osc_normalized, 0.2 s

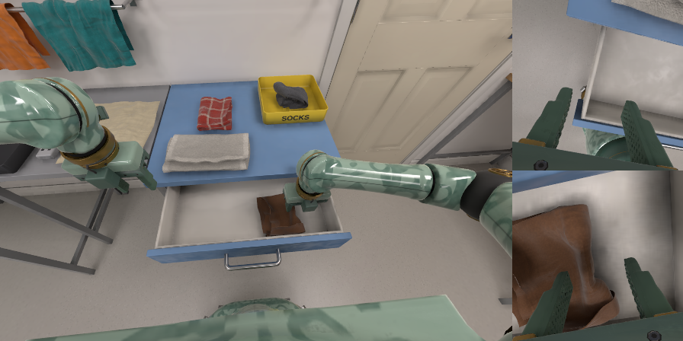R 410 -157 732, 6 1 -100, 3 -100 -1, 53. L 410 232 915, 8 -1 -100, 1 -100 1, 50. Base. Head -5 55. Camera 172 -6 1282, 57 -5 -82, -9 -100 0

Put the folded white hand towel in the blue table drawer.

[-0.001, 0.010, 0.113, 0.000, 0.000, 0.000, 0.04, 0.000, 0.000, 0.000, 0.000, 0.000, 0.000, 0.09, 0.000, 0.000, 0.000, 0.000, 0.000]
